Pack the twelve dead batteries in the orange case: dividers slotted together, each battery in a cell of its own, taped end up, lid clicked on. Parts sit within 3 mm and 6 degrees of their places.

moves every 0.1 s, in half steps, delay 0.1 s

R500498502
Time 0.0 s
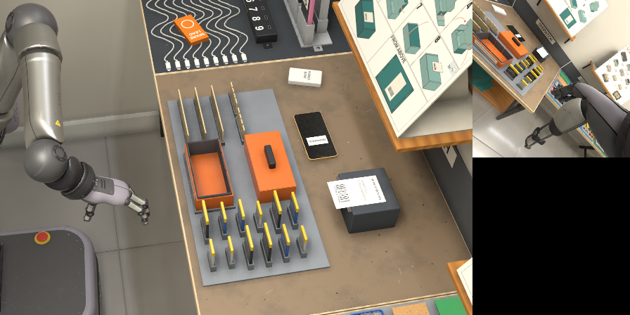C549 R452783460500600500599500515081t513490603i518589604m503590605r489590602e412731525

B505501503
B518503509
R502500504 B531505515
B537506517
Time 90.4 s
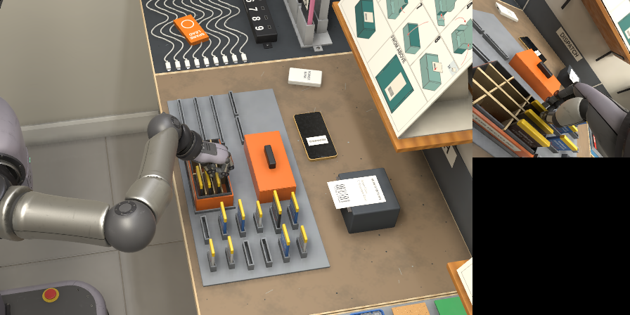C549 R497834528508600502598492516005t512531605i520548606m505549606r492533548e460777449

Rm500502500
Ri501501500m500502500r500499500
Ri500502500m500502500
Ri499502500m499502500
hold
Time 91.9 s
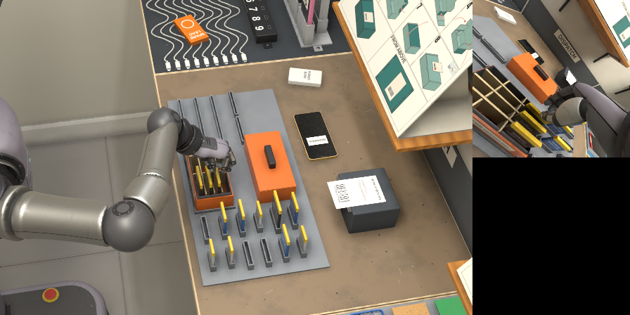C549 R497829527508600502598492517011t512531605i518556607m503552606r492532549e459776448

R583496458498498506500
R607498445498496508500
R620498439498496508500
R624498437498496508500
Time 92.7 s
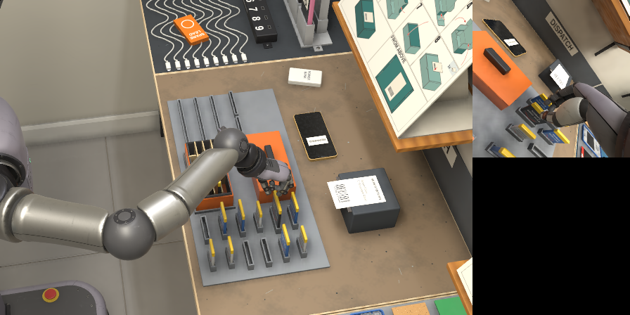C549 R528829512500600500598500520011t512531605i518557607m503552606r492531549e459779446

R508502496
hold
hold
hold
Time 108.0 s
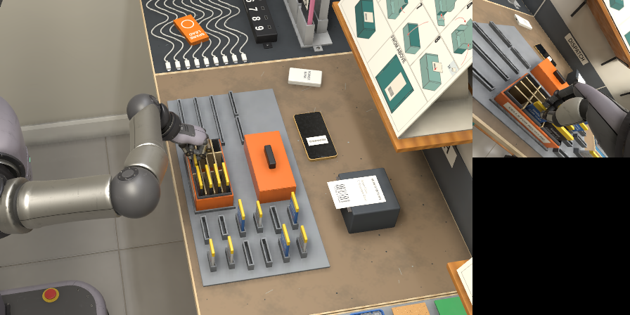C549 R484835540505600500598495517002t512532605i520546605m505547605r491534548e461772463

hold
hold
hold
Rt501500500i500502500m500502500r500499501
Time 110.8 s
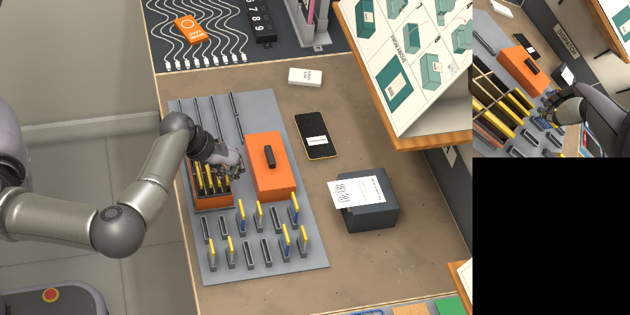C549 R503826517501600500598498519007t513532605i518552606m504552606r491532549e456771442

R546542439500498502500e491530468
R523534467
hold
hold
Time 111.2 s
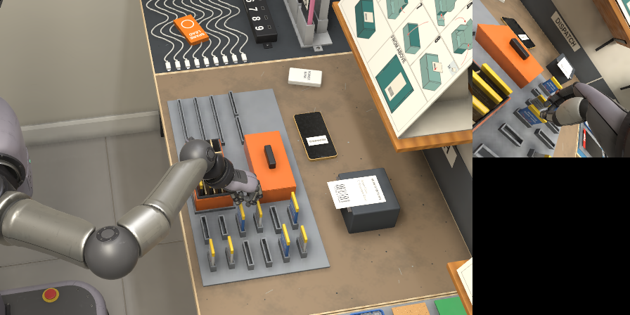C549 R511832507500600500598500520007t513532605i518552606m504552606r491532549e454776435

hold
hold
hold
hold
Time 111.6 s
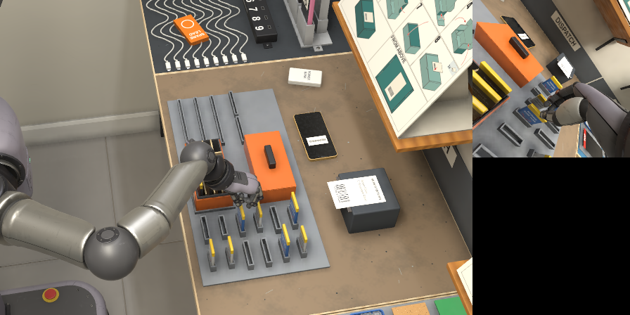C549 R511833506500600500598500520007t513532605i518552606m504552606r491532549e454777435

R498508502t500495500i502500500m502499500r500502506
R498516504
R498526504
R500526504
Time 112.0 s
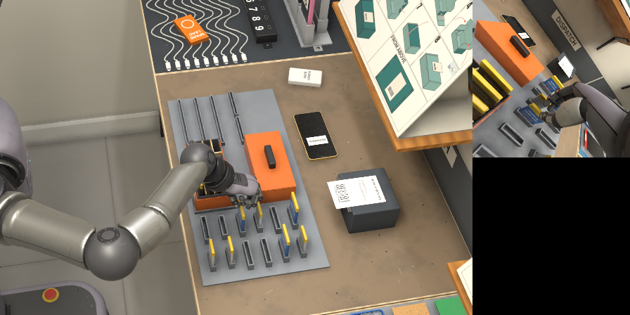C549 R511835506500600500598500520011t513528605i520552606m505552606r491534555e454777435

R500518502
R498510502
hold
hold
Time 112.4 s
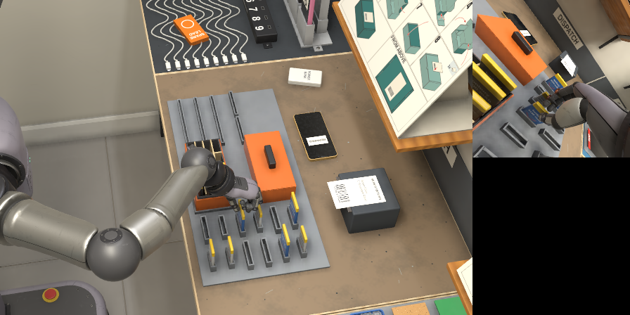C549 R511837507500600500598500520012t512527605i520552606m506551606r491534555e454778435

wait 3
Rt500506500i500495500m500495500
Ri500494500m500494500
Rt500507500i500494500m500494500
Ri500494499m500493499
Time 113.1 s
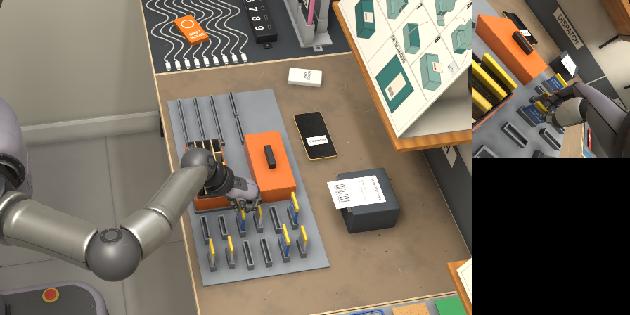C549 R511838507500600500598500520004t512531605i520548606m506548606r491534555e454778435

Rt500505498i500498499m499497498
Rt501510496i499496498m499496497r500500499
R498496502t501513495m499496497r500500497
R498478502
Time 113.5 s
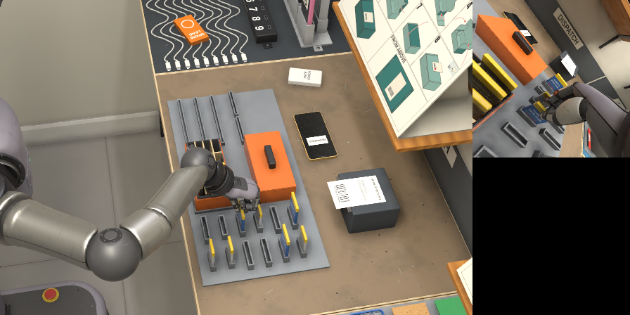C549 R511838507500600500598500520002t512531605i520546606m505546606r491534555e454778435

R498452502i499495498
R498414502m500494497r500500498
R498384504
R488372518r500500498
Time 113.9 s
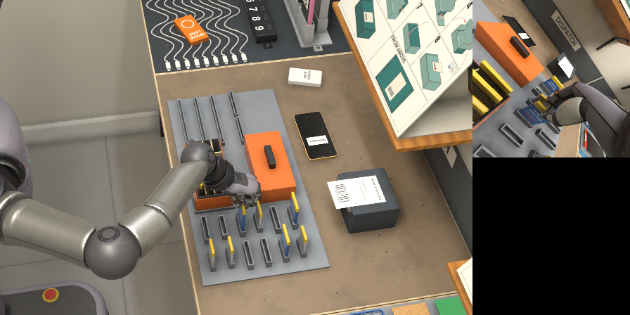C549 R511829507500600500598500520002t512532605i520547605m506547606r491534552e453774435

R473380539e497452522
R454412571500500498500r500501498e507458542
R438448598500502496500e516466560
R427478616500502494500
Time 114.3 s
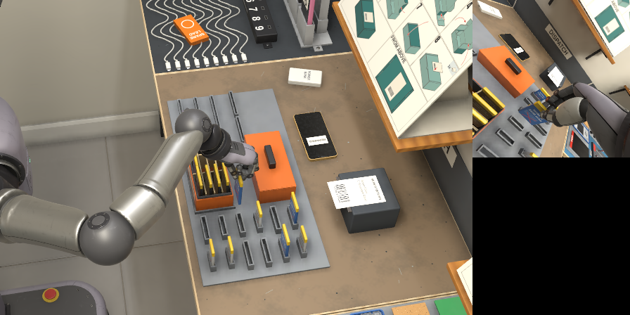C549 R507811514501600500598499520002t512532605i520547605m506546605r491535550e453766440

R423492622500502494500r500501498
R423498620500500494500
R429500610502500494500
R446502581
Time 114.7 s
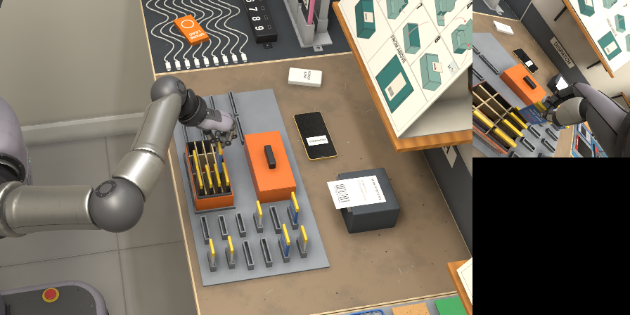C549 R496810531504600500598496519002t512532605i520547605m506546605r491536548e456762451

R465508551
R485534524
R494560508
R498570502e516534506
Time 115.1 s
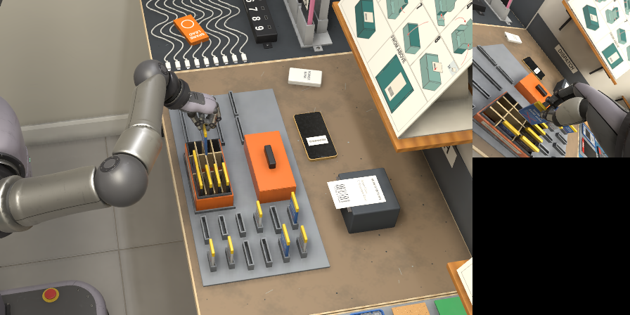C549 R489812542506600501598494519002t512532605i520547605m506546605r491536547e457761461

R498564500
R498540500
hold
hold
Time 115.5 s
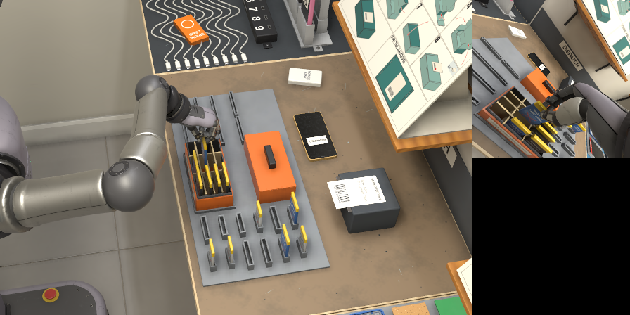C549 R489822542506600501598494519002t512532605i520547605m506546605r491536547e459765462

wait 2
Rt502510497m499496498r500499500
R498498502
hold
Rr500499500
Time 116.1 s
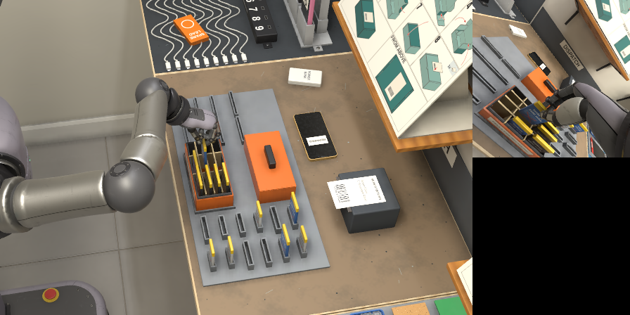C549 R489823542506600501598494519002t513532605i520547605m505547606r491535547e459766462

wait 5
R498502500
R498506500498500502500
R498514500
R498520500
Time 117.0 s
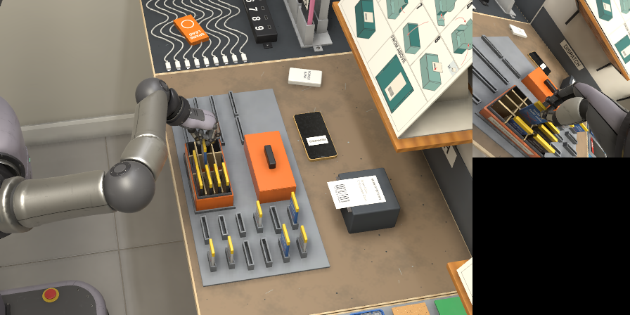C549 R489824542505600501598495519002t513532605i520547605m505547606r491534547e459766462

R498530500
R498540500
R498546500
R498548502
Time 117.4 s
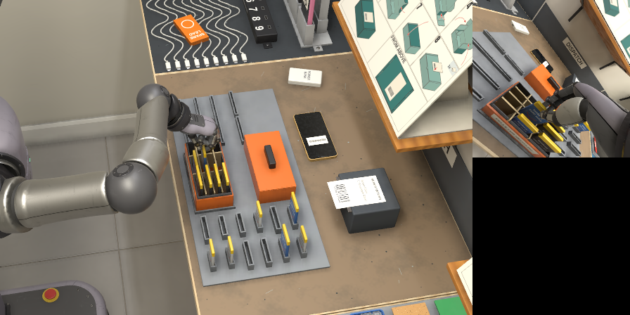C549 R489829542505600500598495519002t513532605i520547605m505547606r491534547e460767463

R498540502
R498530502
R498518500
R498510500
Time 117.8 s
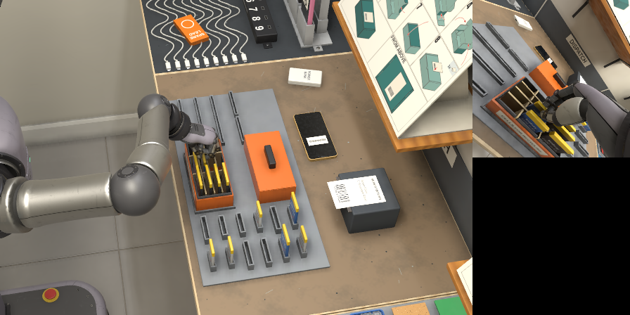C549 R489836542505600500598495519002t513532605i520547605m505547606r491534547e461771464

hold
hold
hold
Rt501500500i500502500m500502500r500499501
Rt501500500
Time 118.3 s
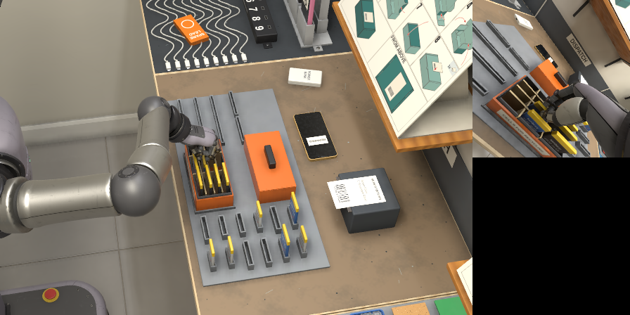C549 R489836542505600500598495519002t513532605i520547605m505547606r491534547e461771464

Rt500501500i500502500m501502500
Rt500501500i500502500m501502500r500499501
Ri500502500
Rm500502500
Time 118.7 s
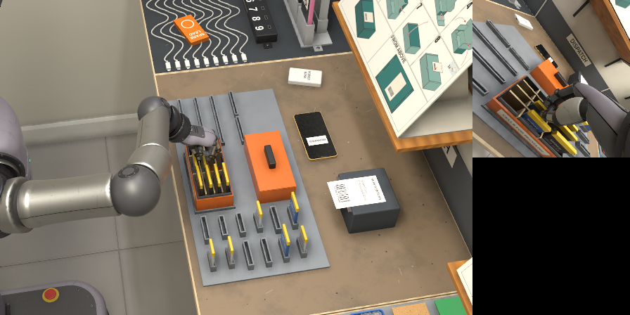C549 R489836542505600500598495519005t513532605i520549605m506550606r491533548e461771464

Rr500499500
hold
Ri499501500m499500500
Rm499500500
Rm499501500
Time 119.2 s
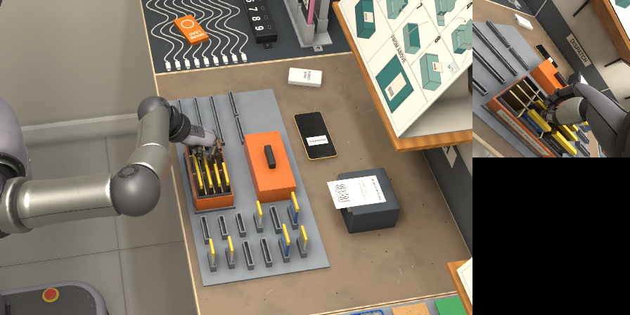C549 R489836542505600500598495519006t513532605i520551605m506551606r491532549e461771464

Ri499500500
Ri499500500
Rm499500500
R498490502
R498472502i499500500
R502460498
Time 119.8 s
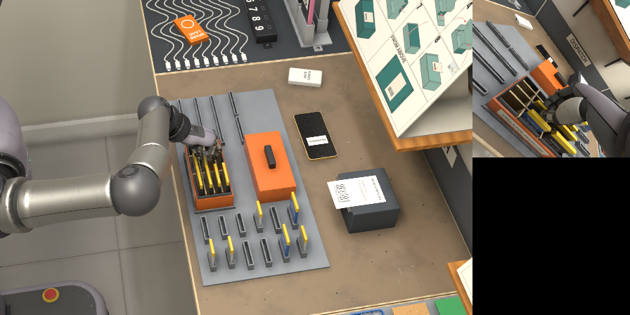C549 R489836542505600500598495519007t513532605i518552605m504552606r491532549e461771464

R508458490
R525468469e493494464
R549482445500500502500e493506442
R570492422
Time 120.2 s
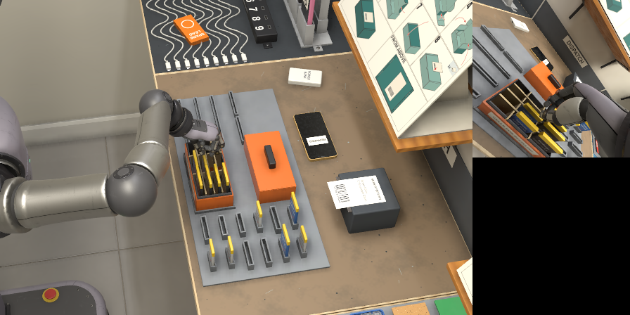C549 R492829538504600500598496519007t513532605i518552605m504552606r491532549e460769459

R582496408
R586498402500500502500
R587498400
R587498400498500502500
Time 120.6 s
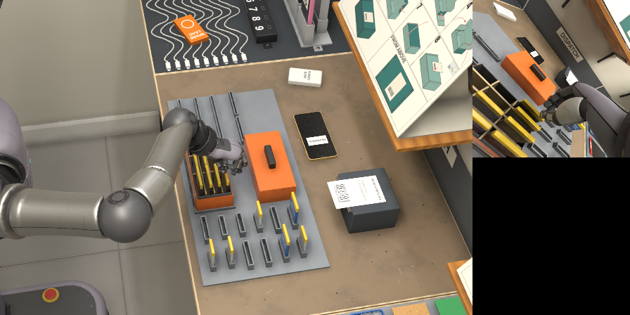C549 R505829524503600501598497519007t513532605i518552605m504552606r491532549e458770449

R589498400498500502500
R587498400e489522458
R587498400500500502500e489524462
R586500402500500502500e493524472
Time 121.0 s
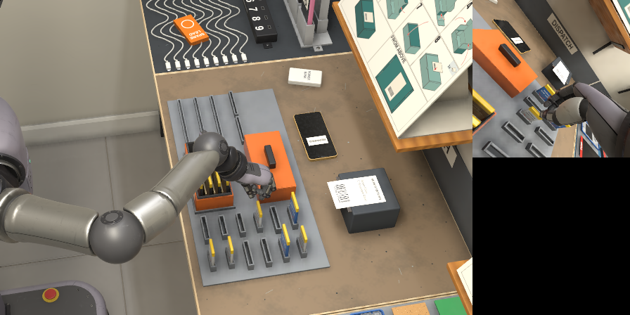C549 R520829507502600500598498520007t513532605i518552605m504552606r491532549e455773440

R582500408e498520484
R566506426
R543516451498500500500
R521520473
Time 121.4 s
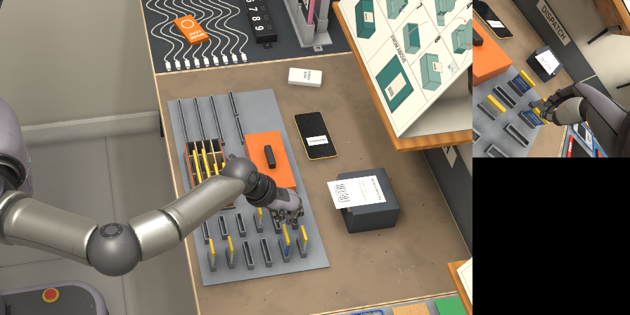C549 R533830493500600500598500520007t513532605i518552605m504552606r491532549e455776437

R508514490
R502506500500500500500
hold
R498498502
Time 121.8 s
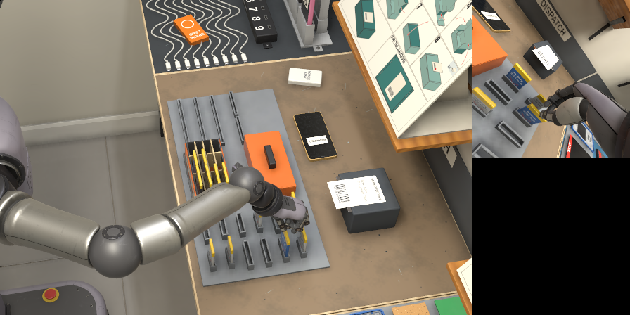C549 R535832490500600500598500520007t513532605i518552605m504552606r491532549e455778437

hold
Rt500495500i502500500m501500500r501501505
R498502502
R498508502
R498518502i501500500r500502503
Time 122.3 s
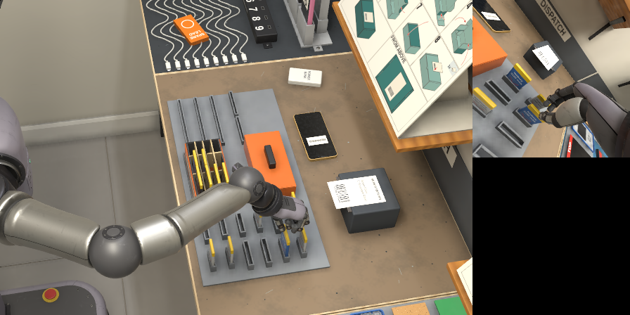C549 R535833490500600500598500520011t513528605i519552605m505552606r492532553e455778437

R498524502
R498522502
R498518502
hold
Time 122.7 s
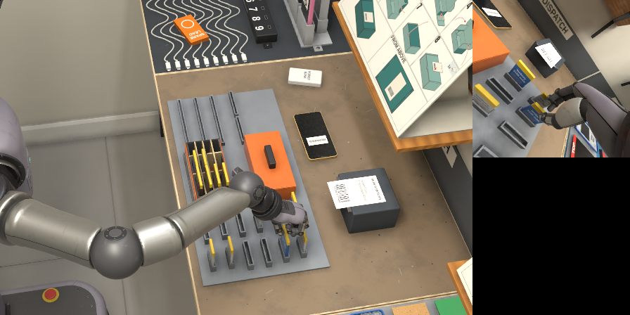C549 R535836490500600500598500520012t513528605i520552605m505552606r492534555e455779437

hold
R498500500
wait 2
Rt500507500i500495500m500494500
hold
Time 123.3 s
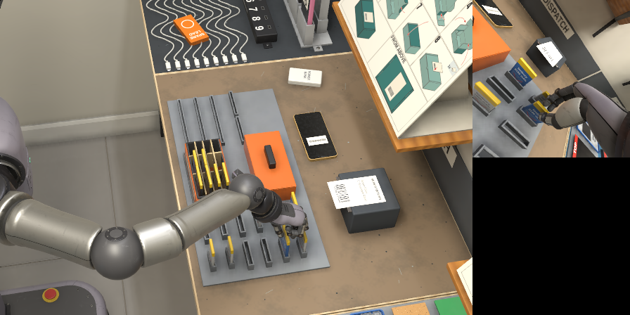C549 R535838490500600500598500520012t513528605i520552605m505552606r492534555e455780437

Rt500507499i500494499m500494499
Rt500503499i500494500m500498499
Rt500506498i499498499m500497498
Rt501511496i499496498m500495497r500500498
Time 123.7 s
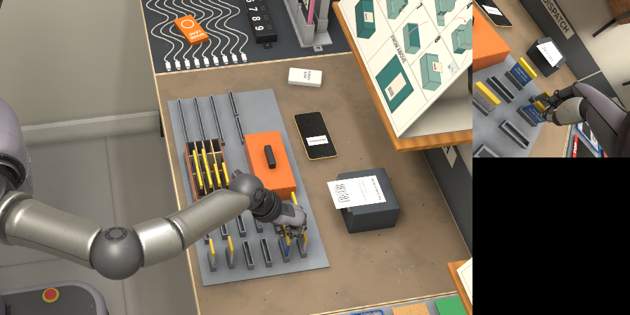C549 R535838490500600500598500520003t513531605i521547606m505547606r492534555e455780437

Rt501513496
Ri499496498m500495498r500500497
R498486502i499495498
R498466502r500500498
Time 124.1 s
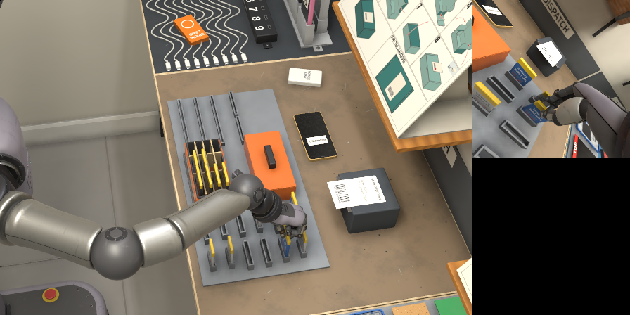C549 R535838490500600500598500520002t513533605i520548605m506547605r492534553e455780437

R496432504
R494396506r500500498
R481380523
R461388549500500498500
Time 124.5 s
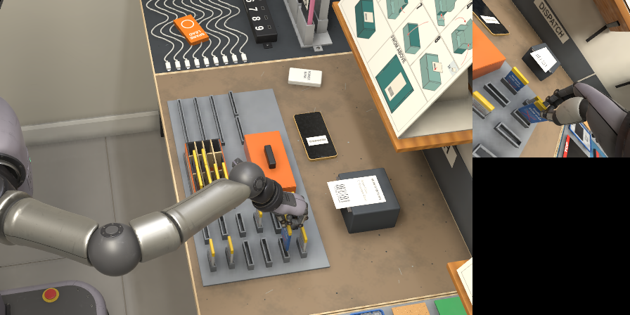C549 R534826491500600500598500519002t513533605i520547605m506548606r492534551e455776437

R438418578r500500498
R421454600500500496500e501470520
R413480610
R409494614500500496500r500501498
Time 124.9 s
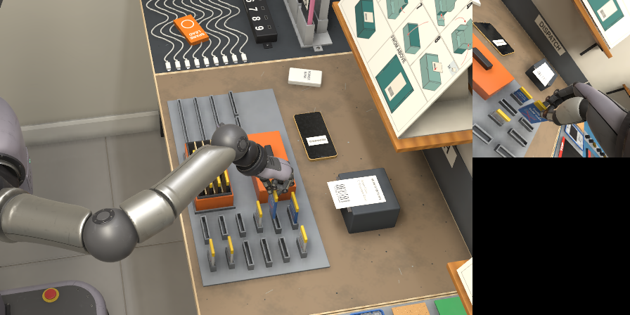C549 R525814503502600500598498519002t513533605i520547605m506548606r492534549e453769439

R409498614
R407500614502500496500
R409498614
R409500614502502496500r499501500
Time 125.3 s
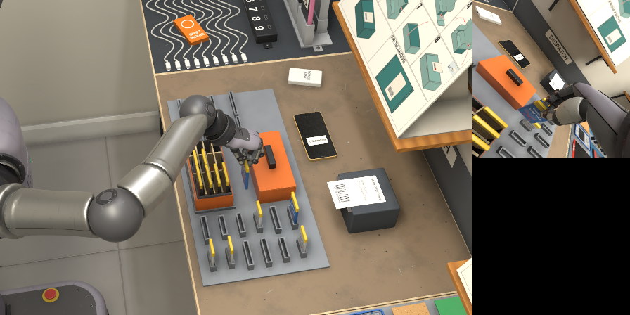C549 R510813522504600500598496519002t513533605i520547605m506548606r492535547e455765446

R415498608e510480578
R422498596e508486576
R442498572
R465500543
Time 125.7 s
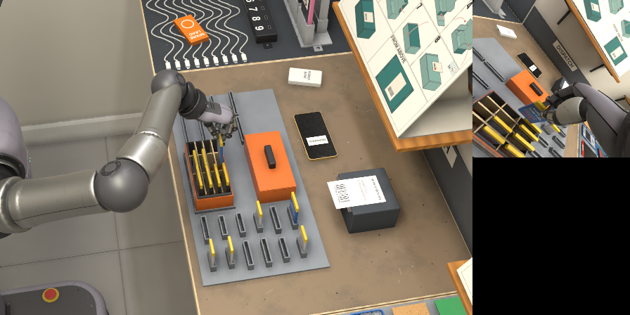C549 R496813539505600501598495518002t513533605i520547605m506548606r491536547e457761458

R484508518
R494524506
R498540502
R498550500
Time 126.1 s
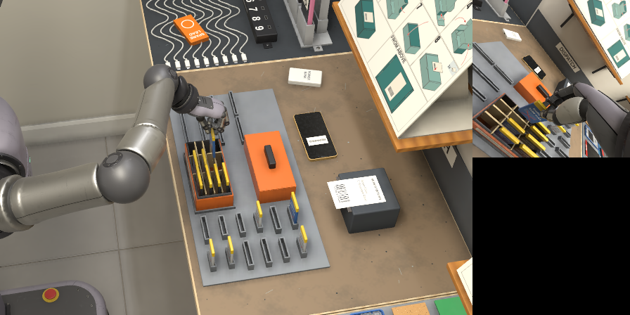C549 R493816543505600501598495518002t513533605i520547605m506548606r491536547e457761463

R498544500500500498500
R498528500
hold
hold
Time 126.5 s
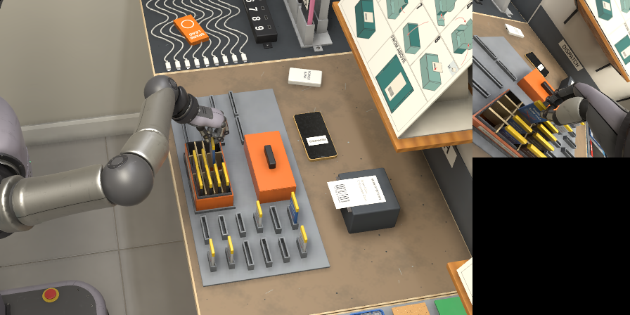C549 R493822543506600501598494518002t513533605i520547605m506548606r491536547e458764464

hold
Rt502511496r500499500
hold
hold
Rr500499500
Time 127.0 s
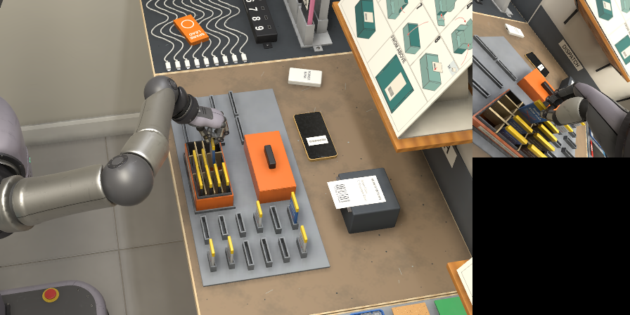C549 R493823543506600501598494518002t513533605i521548605m506547606r491535547e458764464

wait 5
R498500500496498500500
R496502500492496502500
R496504500
R496506500
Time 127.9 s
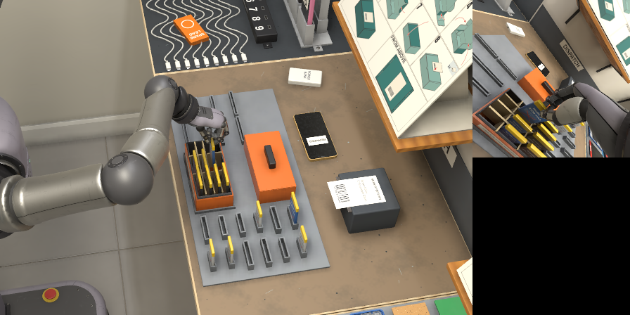C549 R493823542505600499598495520002t513533605i521548605m506547606r491534547e458763464

R498512500
R498520500
R498530500
R498540500
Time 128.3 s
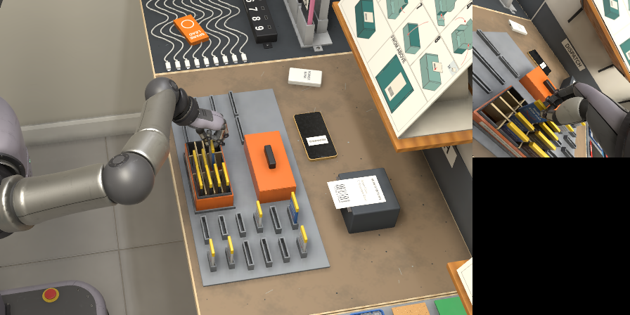C549 R493825542505600497598496520002t513533605i521548605m506547606r491534547e459764465

R500546502
R498548500
R498540502
R498530500
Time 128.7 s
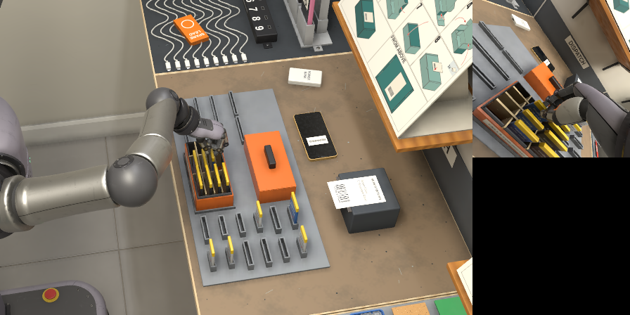C549 R493833542505600497598496520002t513533605i521548605m506547606r491534547e460767466

R498518500
R498510500
R498504502
hold
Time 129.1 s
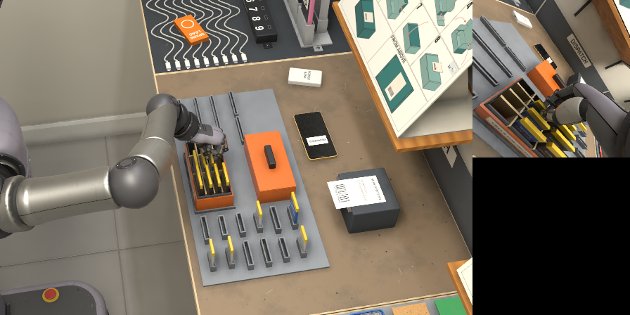C549 R493836542505600498598496520002t513533605i521548605m506547606r491534547e460769467

hold
hold
Rt500499500i500502500m500502500r500499501
Rt499500500
Rt500501500m501502500
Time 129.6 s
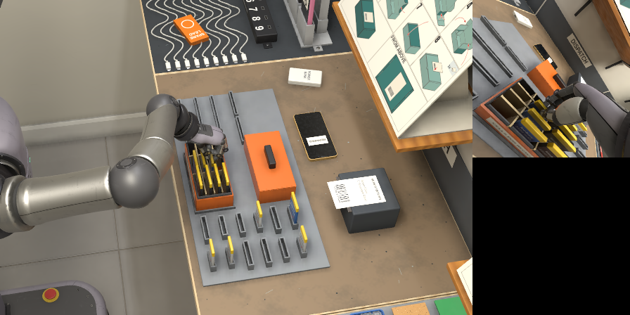C549 R493837542505600498598496520002t513533605i521548605m506548606r491534547e461769467

Rt500501500i500502500m501502500r500499501
Ri500502500m501502500
Rm500502500
Rr501499500
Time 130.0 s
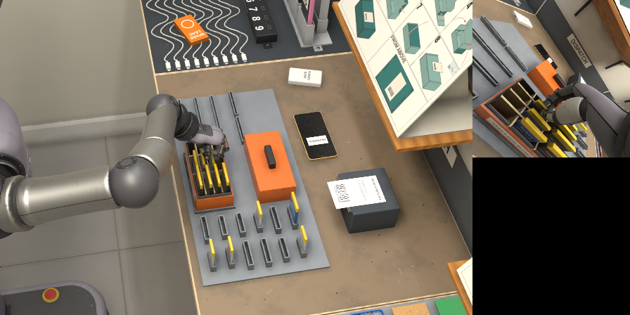C549 R493837542505600498598496520006t513533605i521551605m507551606r491533549e461769467

Ri500501500m499501500
Ri499501500r500499500
Ri499501500
Rm499501500
Ri499501500
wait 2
R498480500i499500500m499500500e500498494
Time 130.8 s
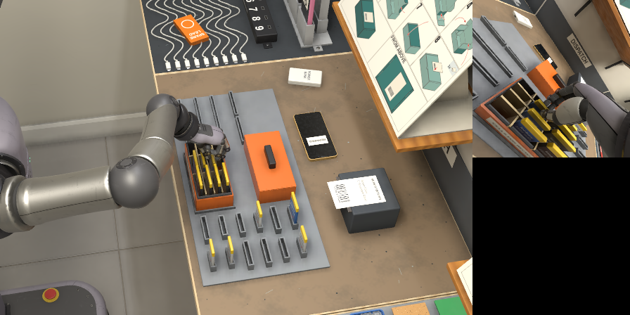C549 R493837542505600498598496520008t513533605i519553605m505553606r491532549e460769467

R500462500
R510454494i499500500
R524462483m499500499
R555476465
